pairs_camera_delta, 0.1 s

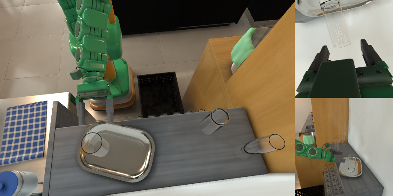R -164 71 553, 11 98 -13, 99 -12 -6, 82. Camera 670, -1 -41 -91

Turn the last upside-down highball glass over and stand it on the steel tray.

position x=+41 y=-20 z=+11 rotation rx=+3.6 ry=+18.8 rz=-2.4
